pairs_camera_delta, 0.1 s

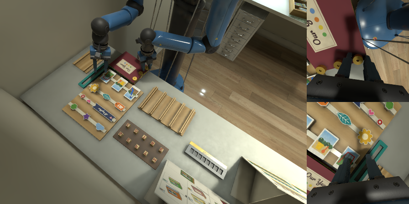R -283 -176 848, -22 69 68, -93 5 -36, 42. L -42 -208 944, -8 45 89, 92 -32 24, 32. Base. Camera 788, 8 -45 -89

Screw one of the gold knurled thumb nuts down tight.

L: position x=+0 y=-1 z=+1 rotation rx=+2.3 ry=-13.2 rz=-25.7 | base forward=+0 left=+0 turn_left=+0.0
